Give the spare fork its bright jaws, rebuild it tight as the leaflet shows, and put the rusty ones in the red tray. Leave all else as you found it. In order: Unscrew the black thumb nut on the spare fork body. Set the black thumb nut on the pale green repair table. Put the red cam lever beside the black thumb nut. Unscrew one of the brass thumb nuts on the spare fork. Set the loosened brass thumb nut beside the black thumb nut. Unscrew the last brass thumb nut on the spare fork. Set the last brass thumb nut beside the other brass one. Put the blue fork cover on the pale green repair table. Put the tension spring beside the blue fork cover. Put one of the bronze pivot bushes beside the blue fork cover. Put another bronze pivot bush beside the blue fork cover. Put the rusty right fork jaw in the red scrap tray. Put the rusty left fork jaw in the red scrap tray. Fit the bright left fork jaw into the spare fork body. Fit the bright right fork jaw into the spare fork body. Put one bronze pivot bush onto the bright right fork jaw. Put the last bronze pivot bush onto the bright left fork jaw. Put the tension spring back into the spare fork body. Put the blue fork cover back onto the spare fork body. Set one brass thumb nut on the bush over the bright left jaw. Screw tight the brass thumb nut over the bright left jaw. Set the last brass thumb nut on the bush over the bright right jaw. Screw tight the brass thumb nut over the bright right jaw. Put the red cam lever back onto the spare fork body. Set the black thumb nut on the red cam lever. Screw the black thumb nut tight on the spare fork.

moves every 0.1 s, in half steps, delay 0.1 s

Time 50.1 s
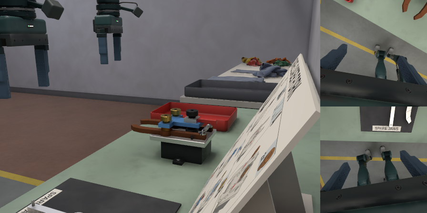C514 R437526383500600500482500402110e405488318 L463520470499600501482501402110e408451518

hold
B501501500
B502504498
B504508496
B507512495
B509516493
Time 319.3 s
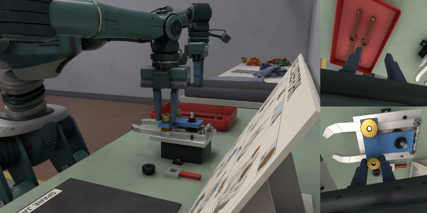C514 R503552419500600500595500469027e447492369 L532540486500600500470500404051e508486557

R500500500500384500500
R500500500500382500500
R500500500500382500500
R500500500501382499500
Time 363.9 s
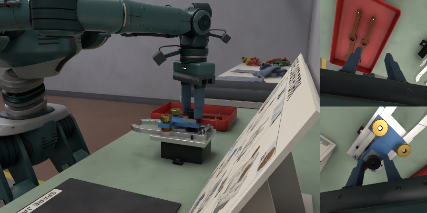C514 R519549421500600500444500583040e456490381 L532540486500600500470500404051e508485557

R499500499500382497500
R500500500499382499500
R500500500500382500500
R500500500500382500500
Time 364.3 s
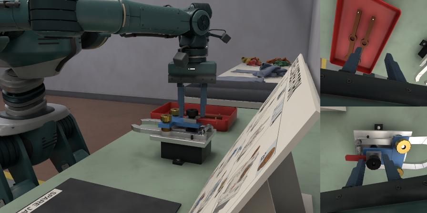C514 R519549420500600500400500508040e455491381 L532540486500600500470500404051e508485557

R500500500500382500500
R500500500500382500500
R500500500500382500500
R500500500500382500500
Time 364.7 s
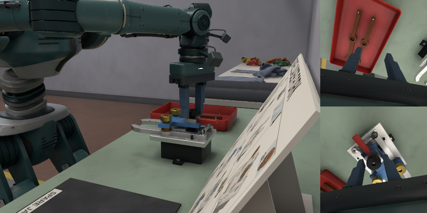C514 R519549420500600500431500428040e456491381 L532540486500600500470500404051e508485557

R500500500500382500500
R500500500500382500500
R500500500500390500500
R500500500500432500500
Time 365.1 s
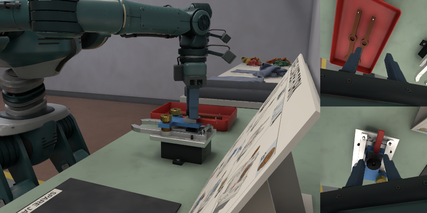C514 R519549420500600500512500401040e456491381 L532540486500600500470500404051e508485557

R500500500500476500500
hold
hold
R500500500500500500482
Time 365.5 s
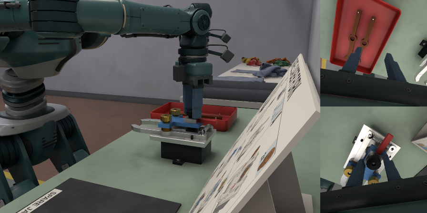C514 R519549420500600500532500405040e456491381 L532540486500600500470500404051e508485557

hold
hold
hold
R500500500500508500500
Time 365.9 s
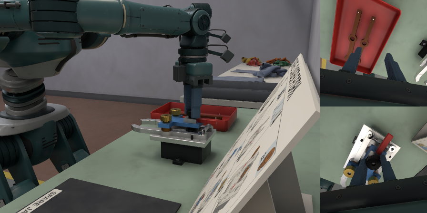C514 R519549420500600500532500405029e456491381 L532540486500600500470500404051e508485557

R500500500500550500500
R500500500500592500490
R500500500500612500500e503492500
R500500500500616500500
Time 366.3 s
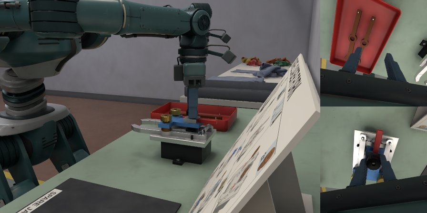C514 R519549420500600500486500401029e456491381 L532540486500600500470500404051e508485557

R500500500500616500500
R500500500501616501500
R500500500501616501500
R500500500500616500500
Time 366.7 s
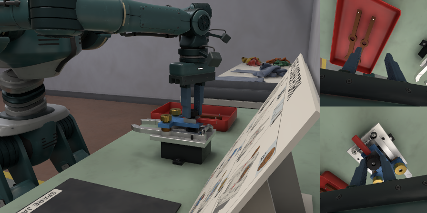C514 R519549420500600500415500447029e456490381 L532540486500600500470500404051e508485557

R501500501500616500500
R501500501500616500500
R501500501501614501500
R501500501501614501500
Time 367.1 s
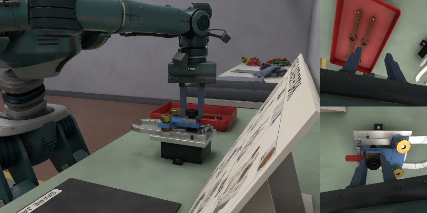C514 R519549420501600500405501531029e455490380 L532540486500600500470500404051e508485557

R501500501500616503500
R501500501500616503500
R501500501501616501500
R501500501500616500500
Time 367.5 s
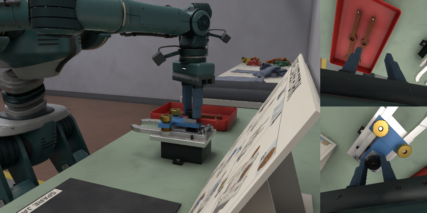C514 R519549420500600500462500593029e456490381 L532540486500600500470500404051e508485557

R501500501501616501500
R501500501501616501500
R501500501500616500500
R501500501500616500500
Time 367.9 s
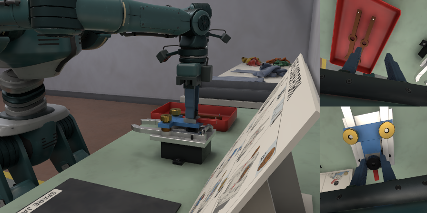C514 R519549420500600500547500588029e456490381 L532540486500600500470500404051e508485557

R500500500500616500500
R500500500500608500500
R500500500500570500500
hold
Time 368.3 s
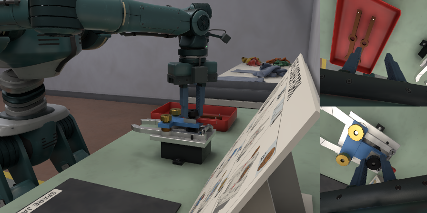C514 R519550421500600500596500529029e456490380 L532540486500600500470500404051e508485557

hold
hold
R500500500501530501500
R500500500501560501500
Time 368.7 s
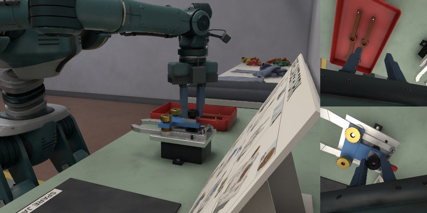C514 R519550421500600500598500522028e456489381 L532540486500600500470500404051e508485557

R500500500500570500500
R500500500499566501500
R500500500499544501500
hold
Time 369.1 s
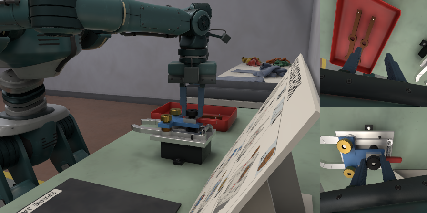C514 R519550421500600500597500476028e456489381 L532540486500600500470500404051e508485557

hold
hold
R500500500500502500516
hold
hold
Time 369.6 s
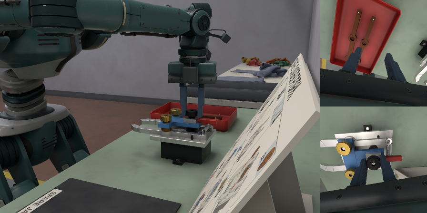C514 R519550421500600500596500472032e456489381 L532540486500600500470500404051e508485557

hold
R500492500
R500476500
R496450496500488500500
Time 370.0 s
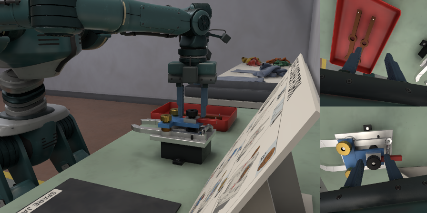C514 R519549421500600500596500472044e456489381 L532540486500600500470500404051e508485557

R489424491500468500500
R466414474500448500500
R436420451500432500500
R410442431501422501500
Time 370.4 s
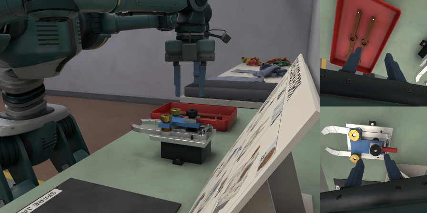C514 R516534418501600500600499494044e453482377 L532540486500600500470500404051e508485557

R393470419501418501500
R393494419500418500500
R400508424500418500500
R418518440500426503500
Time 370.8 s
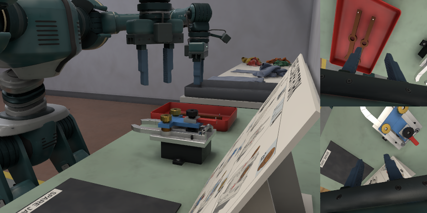C514 R495526401501600500586499551044e434480358 L532540486500600500470500404051e508485557

R442526458500438503500
R467526476501458501500e461510481
R486514491500482500500
hold
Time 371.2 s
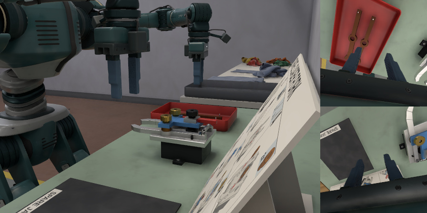C514 R482531392500600501554499584044e419483350 L532540486500600500470500404051e508485557

hold
hold
hold
hold
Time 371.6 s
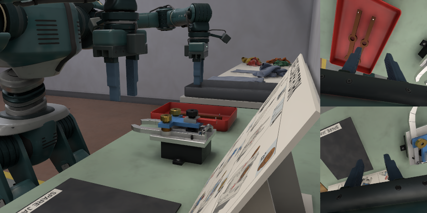C514 R481531391500600500553500585044e419483350 L532540486500600500470500404051e508485557

hold
hold
hold
hold
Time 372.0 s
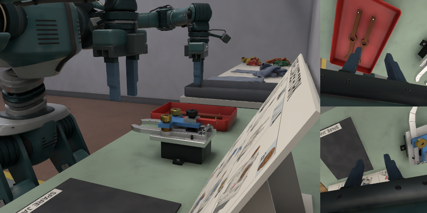C514 R481531391500600500553500585044e419483350 L532540486500600500470500404051e508485557

hold
hold
hold
hold
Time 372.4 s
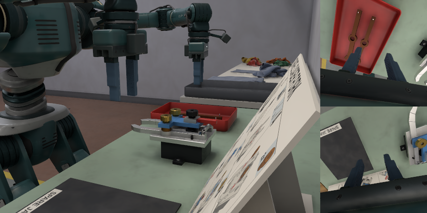C514 R481531391500600500553500585044e419483350 L532540486500600500470500404051e508485557

done
